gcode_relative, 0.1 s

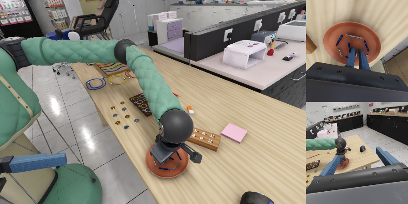R 691 -365 301, 89 40 -22, 43 -90 8, 110. L 812 -107 21, -22 19 -96, -66 -75 0, 13. Camera 865 -446 511, -16 80 -57, 99 13 -10

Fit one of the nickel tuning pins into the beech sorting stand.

T2 G91 G1 X-0.4 Y0.0 Z-0.8
